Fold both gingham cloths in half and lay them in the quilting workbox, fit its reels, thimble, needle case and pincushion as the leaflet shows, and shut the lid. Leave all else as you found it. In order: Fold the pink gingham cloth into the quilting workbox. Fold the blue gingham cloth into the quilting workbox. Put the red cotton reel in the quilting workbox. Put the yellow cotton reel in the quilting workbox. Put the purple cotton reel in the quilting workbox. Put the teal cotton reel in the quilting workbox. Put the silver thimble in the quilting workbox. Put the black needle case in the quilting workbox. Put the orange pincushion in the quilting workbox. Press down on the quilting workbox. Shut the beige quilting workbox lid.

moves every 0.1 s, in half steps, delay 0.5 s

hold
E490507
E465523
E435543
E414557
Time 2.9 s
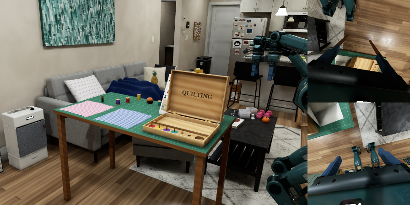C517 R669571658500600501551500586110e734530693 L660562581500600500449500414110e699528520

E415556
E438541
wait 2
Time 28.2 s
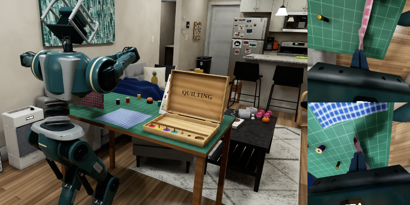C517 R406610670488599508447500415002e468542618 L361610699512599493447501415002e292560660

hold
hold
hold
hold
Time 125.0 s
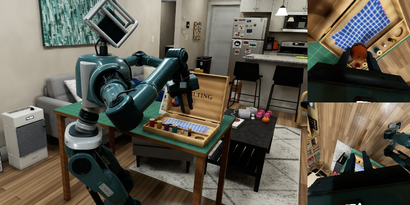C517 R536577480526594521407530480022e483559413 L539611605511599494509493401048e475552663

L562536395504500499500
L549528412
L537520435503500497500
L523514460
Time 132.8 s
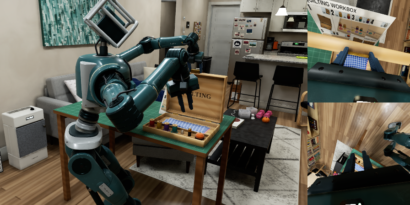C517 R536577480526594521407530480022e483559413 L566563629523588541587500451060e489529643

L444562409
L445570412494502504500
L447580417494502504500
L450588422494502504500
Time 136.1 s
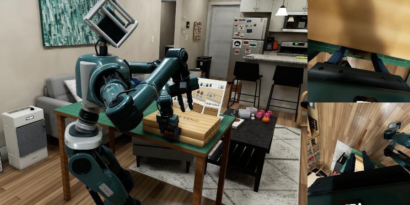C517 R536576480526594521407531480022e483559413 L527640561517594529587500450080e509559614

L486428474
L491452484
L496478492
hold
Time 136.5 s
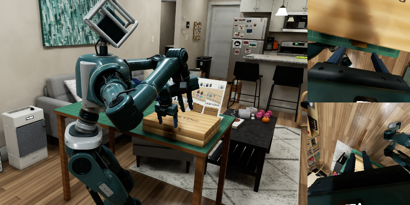C517 R536576480526594521407531480022e483559413 L524622556517594528587499450080e508550613

hold
hold
hold
hold
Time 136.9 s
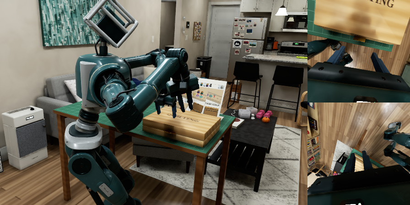C517 R536576480526594521407530480022e483559413 L521608551517594529587500450080e508542609

hold
hold
hold
hold
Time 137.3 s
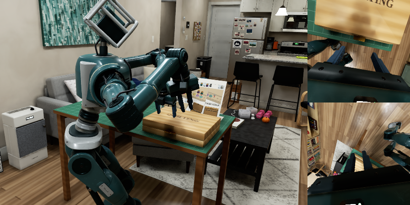C517 R536576480526594521407530480022e483559413 L521608551516594529587500450080e508542609

hold
hold
hold
hold
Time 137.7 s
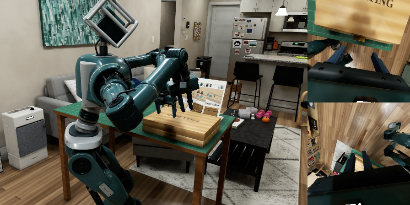C517 R536576480526594521407531480022e483559413 L521608551516594529587500450080e508542609

done
